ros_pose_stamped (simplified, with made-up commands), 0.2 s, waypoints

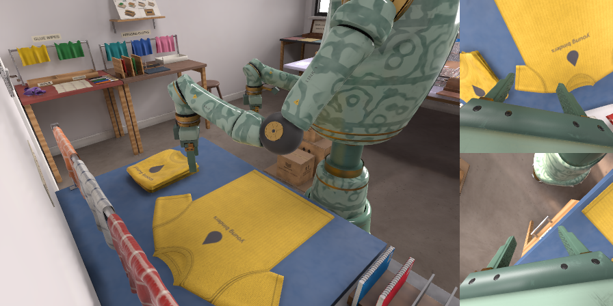R 355 -178 912, 1 -1 -100, -32 95 -1, 83. L 451 238 953, 0 0 -100, -33 94 0, 83. Base. Camera 132 878 1376, 26 -83 -50, -96 -28 -4
right_pose: {position: {x: 0.3547, y: -0.1784, z: 0.9117}, orientation: {x: -0.163, y: 0.987, z: -0.004, w: 0.003}}
right_gripper: {position: 0.0830}
left_pose: {position: {x: 0.4511, y: 0.2381, z: 0.9533}, orientation: {x: 0.167, y: -0.986, z: 0.002, w: 0.001}}
left_gripper: {position: 0.0830}
base: {forward: 0.0000, left: 0.0000, turn_left: 0.000}

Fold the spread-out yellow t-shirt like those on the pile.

right_pose: {position: {x: 0.3259, y: -0.1011, z: 0.9260}, orientation: {x: -0.276, y: 0.961, z: -0.004, w: 0.000}}
right_gripper: {position: 0.0700}
left_pose: {position: {x: 0.4694, y: 0.2941, z: 0.9538}, orientation: {x: 0.275, y: -0.961, z: 0.003, w: -0.001}}
left_gripper: {position: 0.0700}
base: {forward: 0.0002, left: 0.0001, turn_left: -0.001}
